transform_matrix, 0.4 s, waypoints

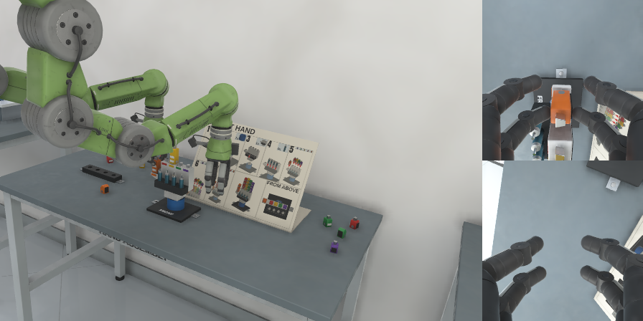R 514 -286 929, 0 0 -100, 92 39 0, 38, tips 19 -27 146, 18 27 147, -18 27 146, -18 -27 147. L 576 11 913, -1 0 -100, 100 4 -1, 42, tips 18 29 147, 18 -29 147, -18 -19 145, -18 19 145. Base. Camera -450 -890 1442, 82 45 -35, 51 -85 9
right matrix: -0.392 0.920 0.003 0.514 0.920 0.392 0.003 -0.286 0.001 0.004 -1.000 0.929; gripper: 0.038; thumb: 0.019 -0.027 0.146; index: 0.018 0.027 0.147; middle: -0.018 0.027 0.146; ring: -0.018 -0.027 0.147
left matrix: -0.042 0.999 -0.010 0.576 0.999 0.042 0.003 0.011 0.003 -0.010 -1.000 0.913; gripper: 0.042; thumb: 0.018 0.029 0.147; index: 0.018 -0.029 0.147; middle: -0.018 -0.019 0.145; ring: -0.018 0.019 0.145
base: 0.000 0.000 0.000

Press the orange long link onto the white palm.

right matrix: -0.392 0.920 0.003 0.514 0.920 0.392 0.003 -0.286 0.001 0.004 -1.000 0.928
left matrix: -0.051 0.999 -0.011 0.576 0.999 0.051 0.002 0.012 0.002 -0.011 -1.000 0.931; gripper: 0.043; middle: -0.018 -0.020 0.146; ring: -0.018 0.020 0.145
